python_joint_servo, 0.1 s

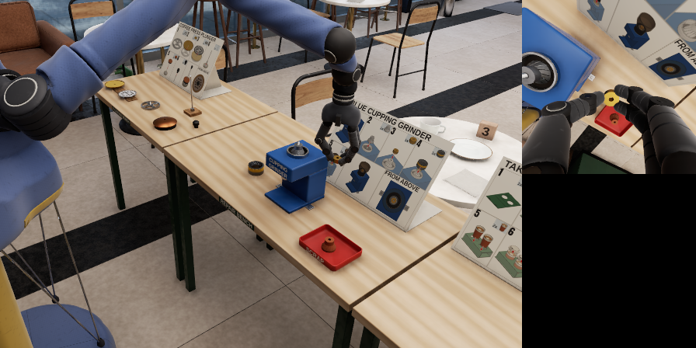R joints 123 24 100 87 66 30 -115, 493 -928 987, 1 -1 -100, 2 -100 1, 15, tips 0 -19 176, 15 18 178, -15 19 178. Torso joints 590. Base. Camera -725 -1130 1683, 79 29 -53, 36 -93 2
arm.servo_j([2.145, 0.412, 1.751, 1.512, 1.156, 0.530, -2.015])
arm.gripper.move(0.015)
arm.move_thumb(0.000, -0.019, 0.176)
arm.move_index(0.015, 0.018, 0.178)
arm.move_middle(-0.015, 0.019, 0.178)
torso.move(0.590)
base.move(0.000, 0.000, 0.000)

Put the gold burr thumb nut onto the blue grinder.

arm.servo_j([2.134, 0.327, 1.707, 1.581, 1.220, 0.523, -2.303])
arm.gripper.move(0.000)
arm.move_thumb(0.000, -0.005, 0.170)
arm.move_index(0.015, 0.007, 0.174)
arm.move_middle(-0.015, 0.008, 0.174)
